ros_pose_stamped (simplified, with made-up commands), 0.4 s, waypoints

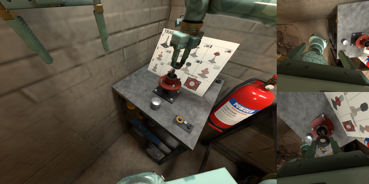R 523 -258 215, 0 1 -100, 25 -97 -1, 45. L 406 82 344, 2 -1 -100, 30 -95 1, 110. Base. Camera 178 -14 432, 67 -12 -73, -17 -98 0
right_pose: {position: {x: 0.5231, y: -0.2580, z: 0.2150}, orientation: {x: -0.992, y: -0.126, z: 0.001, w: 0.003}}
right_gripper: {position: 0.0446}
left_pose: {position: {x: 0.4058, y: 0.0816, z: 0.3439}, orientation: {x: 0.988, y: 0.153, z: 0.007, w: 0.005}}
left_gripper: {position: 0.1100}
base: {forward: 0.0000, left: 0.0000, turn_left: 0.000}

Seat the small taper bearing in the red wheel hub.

right_pose: {position: {x: 0.5341, y: -0.2554, z: 0.1696}, orientation: {x: -0.992, y: -0.125, z: 0.002, w: 0.003}}
right_gripper: {position: 0.0345}
left_pose: {position: {x: 0.4065, y: 0.0818, z: 0.3435}, orientation: {x: 0.988, y: 0.153, z: 0.007, w: 0.005}}
